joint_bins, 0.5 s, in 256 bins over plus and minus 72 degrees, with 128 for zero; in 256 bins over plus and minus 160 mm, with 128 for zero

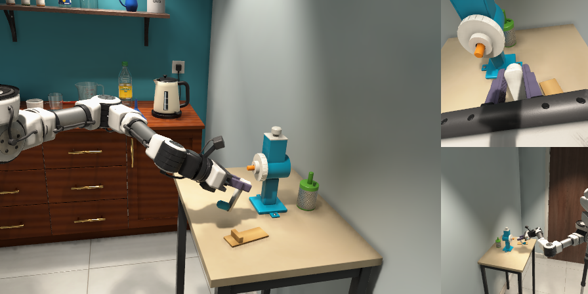R joints -40 87 95 124 -21 -75 90, 806 -186 947, 89 -15 -44, -13 -99 8, 27. Torso joints 605. Base. Camera 278 -955 1417, 47 80 -37, 87 -48 7

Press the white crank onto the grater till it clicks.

108 120 144 133 189 147 117 0 128 128 128 128
